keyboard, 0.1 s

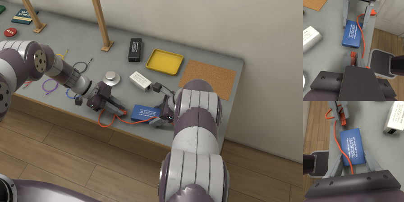R -18 821 474, -55 82 13, 25 1 97, 64. L -153 807 494, 69 70 -17, -24 0 -97, 19. Camera 845, -4 84 55, 100 4 0

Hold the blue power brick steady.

R> x10 L> d4 f2 s1 x19
